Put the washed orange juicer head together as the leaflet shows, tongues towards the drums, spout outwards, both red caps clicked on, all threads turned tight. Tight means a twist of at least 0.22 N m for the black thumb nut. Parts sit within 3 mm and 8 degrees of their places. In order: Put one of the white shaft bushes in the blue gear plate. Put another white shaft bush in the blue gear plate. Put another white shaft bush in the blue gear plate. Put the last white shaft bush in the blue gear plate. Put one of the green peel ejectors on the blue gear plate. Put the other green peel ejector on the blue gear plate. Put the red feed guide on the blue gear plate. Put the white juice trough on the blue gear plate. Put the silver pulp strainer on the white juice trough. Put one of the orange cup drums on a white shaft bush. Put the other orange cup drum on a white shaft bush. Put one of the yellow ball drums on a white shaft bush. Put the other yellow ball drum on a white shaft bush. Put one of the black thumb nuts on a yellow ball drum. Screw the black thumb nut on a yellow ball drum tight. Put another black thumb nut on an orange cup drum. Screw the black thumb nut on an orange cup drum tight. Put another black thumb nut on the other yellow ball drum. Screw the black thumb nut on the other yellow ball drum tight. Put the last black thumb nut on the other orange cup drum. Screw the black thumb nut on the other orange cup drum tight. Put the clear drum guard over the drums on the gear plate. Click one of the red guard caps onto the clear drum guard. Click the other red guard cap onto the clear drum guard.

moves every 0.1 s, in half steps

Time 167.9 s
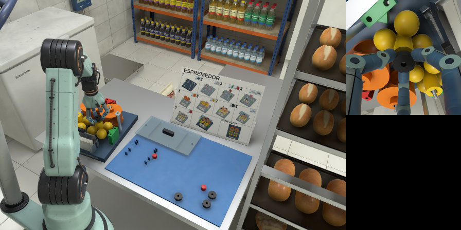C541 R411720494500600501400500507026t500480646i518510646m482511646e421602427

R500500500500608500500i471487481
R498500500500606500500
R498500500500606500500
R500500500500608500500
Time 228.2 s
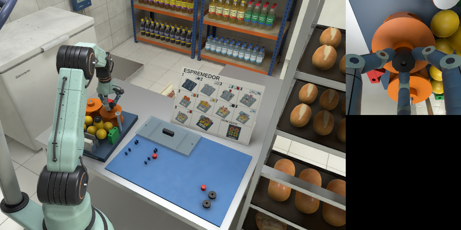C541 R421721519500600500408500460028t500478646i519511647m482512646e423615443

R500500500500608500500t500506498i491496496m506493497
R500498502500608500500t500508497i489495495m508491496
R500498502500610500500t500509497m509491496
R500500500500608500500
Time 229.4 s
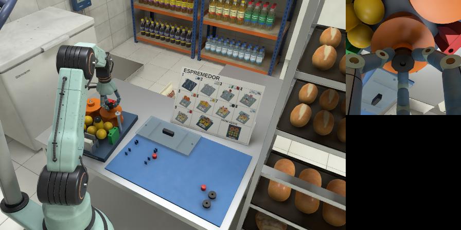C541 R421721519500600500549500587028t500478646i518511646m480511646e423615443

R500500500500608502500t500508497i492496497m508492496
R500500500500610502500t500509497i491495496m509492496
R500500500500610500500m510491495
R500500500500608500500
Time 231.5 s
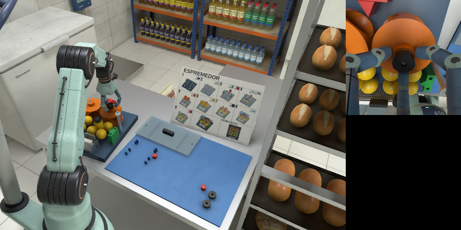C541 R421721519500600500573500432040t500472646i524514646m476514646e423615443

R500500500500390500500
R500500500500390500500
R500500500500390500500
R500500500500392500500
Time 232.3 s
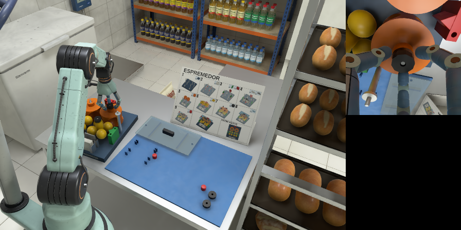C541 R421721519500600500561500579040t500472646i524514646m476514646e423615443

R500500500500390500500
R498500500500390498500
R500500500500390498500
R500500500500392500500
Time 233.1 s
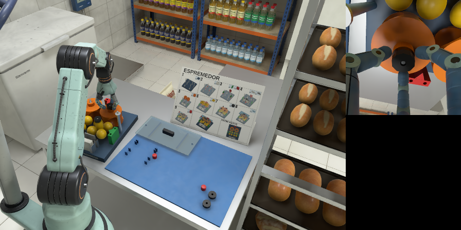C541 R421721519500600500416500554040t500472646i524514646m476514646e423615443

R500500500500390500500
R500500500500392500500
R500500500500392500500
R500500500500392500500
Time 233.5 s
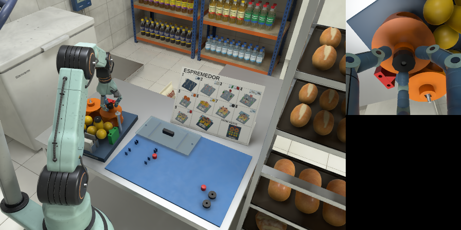C541 R421721519500600499404500473040t500472646i524514646m476514646e423615443

R500500500500390500500
R500500500500392500500t500505500i496497500m504498500
R500500500502392500500
R500500500502400500500m504498500
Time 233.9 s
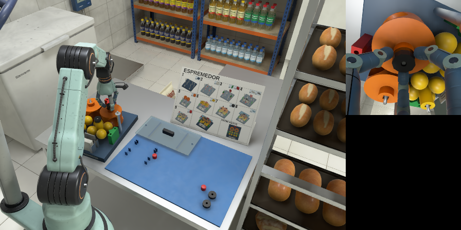C541 R421721519500600500455500411034t500476646i521512646m478513647e423615443

R500500500500438500500t500503499i497498499m504498499
Rt500508497i489493495m511494495
Rt500514494i483490491m517490491
R500500500500500500500t500510496i487492494m512493494
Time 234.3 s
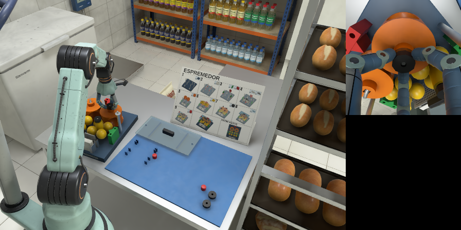C541 R421721519500600500481500402027t500479646i519511646m481511646e423615443

Rt500508497i489494495m511494495
R500498500500506500500t500509496i487493494m512493494
R500498500500542500500t500514493i481490490m518489490
R500498500500582500500t500515493m519489490
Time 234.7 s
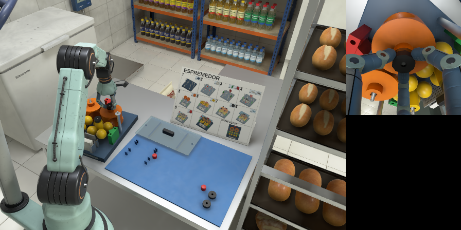C541 R421721519500600500460500408027t500479645i519510646m481511645e423615443

R498498500500598500500t500516492i479489488m520488488
R498498500500600500500t500518491i476487486m523486486
R500498502500600500500t500520489i473486483m525484483
R500498502500600500500t500521489i472486482m526483483
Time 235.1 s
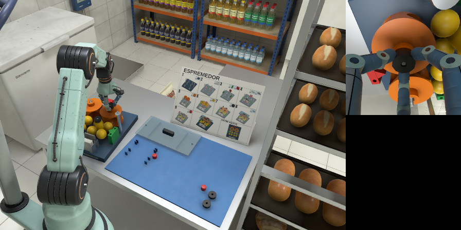C541 R421721519500600500408500462026t500480645i519510645m482511645e423615443

R500498502500602500500
R500498502500600500500m525483483
R500498502500600500500
R500498502500600500500
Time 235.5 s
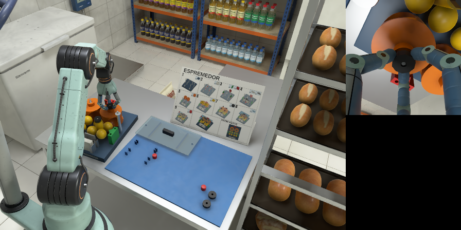C541 R421721519500600500407500537026t500480645i519510645m482511645e423615443

R500498502500600500500
R500498502500600500500i471488482
R500498502500600500500
R500498502502600500500
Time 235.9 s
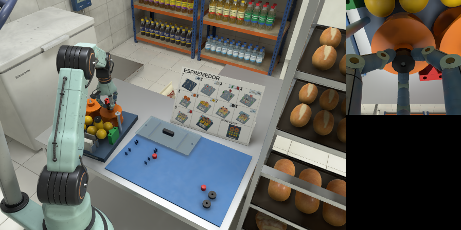C541 R421721518500600499458501591026t500480645i519510645m482511645e423615443

R500498502502600500500
R502496502500602500500
R502498502500602500500
R502498502500598500500
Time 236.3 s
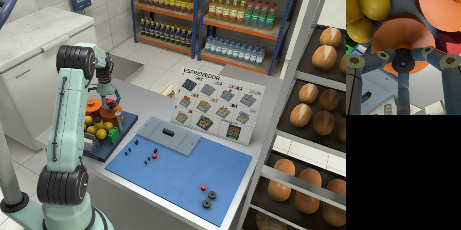C541 R421721519500600500533500594026t500480645i519510645m482511645e423615443

R502496502500596500500
R502496502500588500500
R500496502502578500500
R500496502502566500500i469491482m523481483
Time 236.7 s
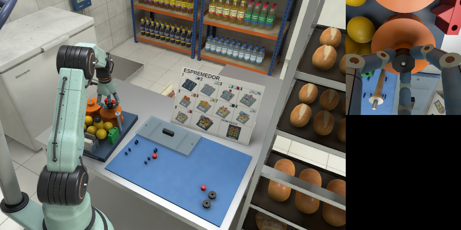C541 R421721519500600500582500557026t500480645i520507645m484514645e423615443

R502496502500540500500i469493482m522478483
R502498502500514500500
Ri468494482m520476483
hold
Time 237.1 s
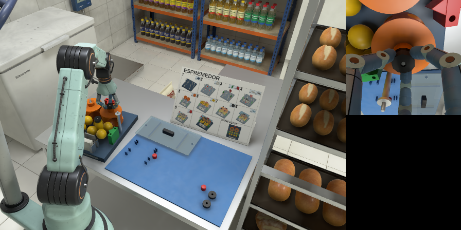C541 R421721519500600499588500547026t500480645i520507645m484514645e423615443

R500496502500506500500
R500496500500526500500i468494482m520475483
R500498500502548500500
R500498502500560498500i467495482m519474483
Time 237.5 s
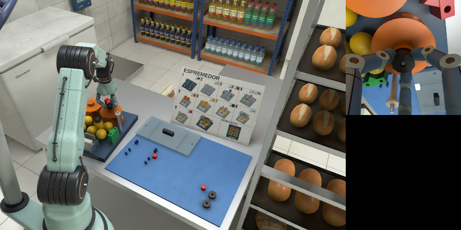C541 R421721519500600500597500525026t500479645i519510645m485514645e423615443

R500496502500558500500
R500498502500536500500
Ri469493482m517471482
hold
R500498502500504500500
Ri470494483m516470482
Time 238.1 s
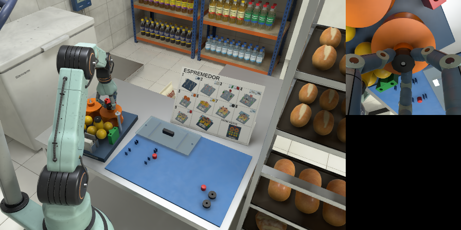C541 R421721519500600499600500505026t500479646i518510645m485515645e423615443

Rt501517492i478492488m515477486
Rt500506498i491498497m506493497
Rt500499500i501501500m499500500
R500498502t500497500i502502500m497501500
Rt500496500i503503500m495501500
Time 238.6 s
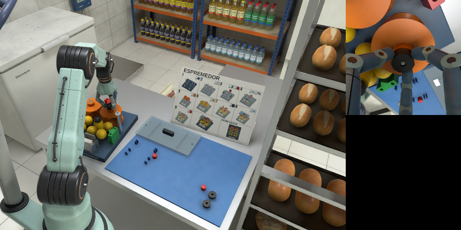C541 R421721519500600500600500504031t500476646i520510646m483517646e423615443

hold
hold
Rt500499500i502501500m497500500
R500496498t500498500i502502500m496498500
R500474498500494500500i502502501m496498501
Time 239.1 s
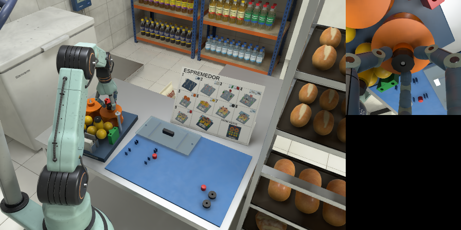C541 R421721519500600500600500503038t500473646i523513646m479517646e423615443

R505452495500484500500t500495500i505503501m494500501
R522440479500468500500m495501501
R543442463500456500500i503502500
R562454446500454500500
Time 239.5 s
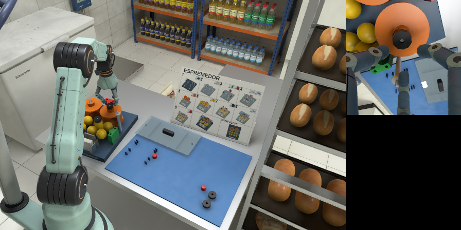C541 R426709515500600500597500525047t500468646i528515647m473516647e425609436

R575466432500454500500
R582478427498458500500m499500500
R582488427498464500500
R582494427498468500500
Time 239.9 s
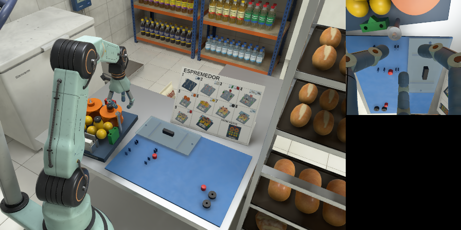C541 R443704499499600501584500555048t500468646i528516646m472516647e431600423

R582498427498470498500
R582502427498472498500
R582506427498472500500
R582508427498472500500
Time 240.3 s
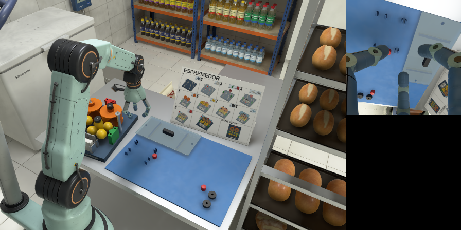C541 R461704483499600500569500572048t500468646i528516646m472516647e434596413

R584510427498474498500
R584514425498474498500
R582516425498474498500
R582518425498474498500
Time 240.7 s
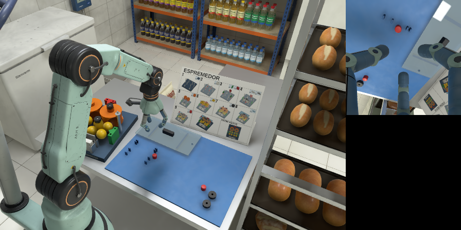C541 R479706466500600500553500585048t500468646i528516646m472516647e437595408

R582520427498474500500
R584522427498474500500
R584524427498474498500
R581526429500474498500
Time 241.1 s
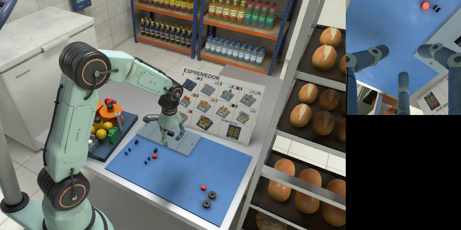C541 R497711450499600500535500594048t500468646i528516646m472516647e443596406

R579528428500472498500
R581532429498472498500
R579534430498472498500
R579538430498470498500
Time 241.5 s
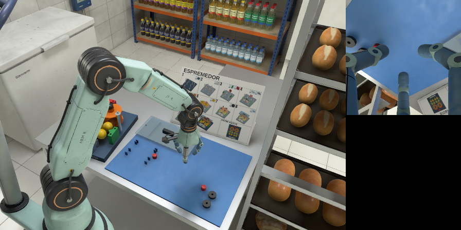C541 R515718435499600501515499599048t500468646i528516646m472516647e454600406

R577542432498468498500
R576550434498464500500
R571554439498462498500
R562560446498460498500
